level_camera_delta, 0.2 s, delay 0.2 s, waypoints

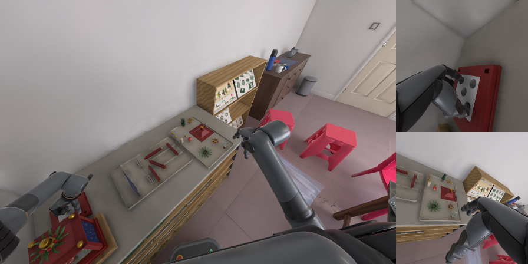R 208 503 390, 0 100 0, -18 0 98, 96, tips 17 -13 122, 29 106 123, 6 107 125, -18 107 121. L -657 775 176, -1 94 -35, 99 6 13, 34, tips 13 -16 123, 27 -90 125, 6 -44 75, -13 -40 67. Base. Camera 808, 0 72 69, 100 0 0

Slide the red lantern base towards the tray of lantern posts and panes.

R503501502500500500500 L538503536500500499491t504497500i499508500m500500497r500500498 B500500499
